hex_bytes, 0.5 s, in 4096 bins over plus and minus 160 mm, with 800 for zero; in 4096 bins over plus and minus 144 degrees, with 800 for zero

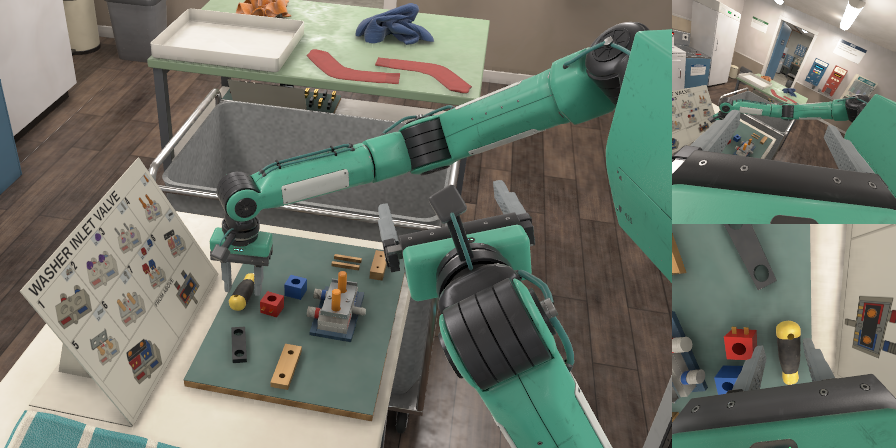R -147 964 1166, 0 100 -1, -99 0 13, 49. L 126 433 662, -8 7 99, 97 -21 9, 110. Base. Camera 1028, 2 57 82, 100 -4 0

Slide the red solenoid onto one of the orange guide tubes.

84773974481F83E5B58EE8007FF802800800800000800800800
